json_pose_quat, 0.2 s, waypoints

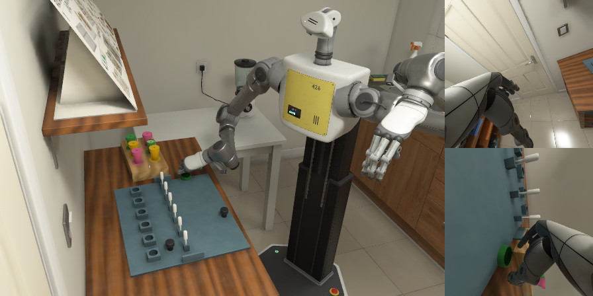R 395 -416 912, -16 -70 -70, 97 -26 3, 38, tips 12 12 134, 17 85 136, 7 47 79, -11 44 70. L 510 484 1426, 0 0 -100, -100 0 0, 104, tips 9 10 133, 25 -112 135, 7 -113 135, -11 -113 131. Base. Camera 1328 794 1901, -60 -63 -49, -73 68 2
{"right": {"position": [0.395, -0.416, 0.912], "rotation": [0.249, 0.734, 0.557, -0.300], "gripper": 0.038, "thumb": [0.012, 0.012, 0.134], "index": [0.017, 0.085, 0.136], "middle": [0.007, 0.047, 0.079], "ring": [-0.011, 0.044, 0.070]}, "left": {"position": [0.510, 0.484, 1.426], "rotation": [0.001, 0.707, -0.707, 0.000], "gripper": 0.104, "thumb": [0.009, 0.010, 0.133], "index": [0.025, -0.112, 0.135], "middle": [0.007, -0.113, 0.135], "ring": [-0.011, -0.113, 0.131]}, "base": [0.000, 0.000, 0.000]}

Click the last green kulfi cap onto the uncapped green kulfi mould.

{"right": {"position": [0.394, -0.417, 0.907], "rotation": [0.253, 0.737, 0.552, -0.295], "gripper": 0.040, "thumb": [0.012, 0.013, 0.134], "index": [0.016, 0.089, 0.136], "middle": [0.006, 0.047, 0.080], "ring": [-0.011, 0.044, 0.072]}}
